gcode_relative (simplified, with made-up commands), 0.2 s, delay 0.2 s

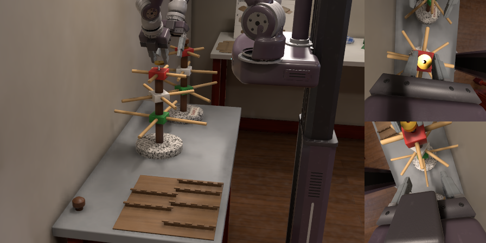R 399 -159 331, 8 50 -86, 99 -17 -1, 72. L 407 -31 344, -6 -51 -86, -99 11 1, 35. Base. Camera 70 1538 763, 15 -91 -38, -99 -17 1

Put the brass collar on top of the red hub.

T2 G91 G1 X1.8 Y1.1 Z-7.1 A0.0 B0.0 C0.0 S24.7
